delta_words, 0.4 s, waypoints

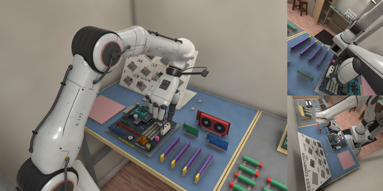R 70 586 674, 0 100 0, -62 0 -78, 18, tips 21 39 177, 22 95 178, 9 62 105, -14 57 94, -30 56 84. Base. Camera 667, -2 56 83, 100 4 0

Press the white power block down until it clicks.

R down 1 ccw 1 close 12t500508500i500490500m500500500r500500500l500500500 B500500500
